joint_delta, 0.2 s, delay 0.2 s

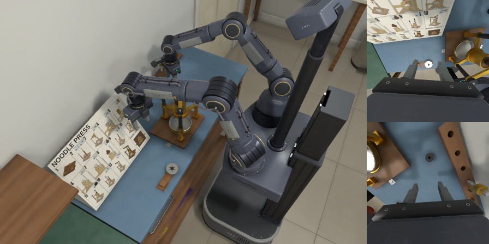R joints -20 52 -11 69 -12 64 -44, 578 -96 912, -1 0 -100, 89 -45 -1, 52. L joints -25 23 -36 81 -7 78 -20, 481 300 1069, -1 0 -100, -20 -98 1, 52. Torso joints 498. Base. Camera -28 857 2077, 29 -51 -81, -87 -48 -1

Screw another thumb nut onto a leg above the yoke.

R517594545412468501358500 L507516480481518500593500
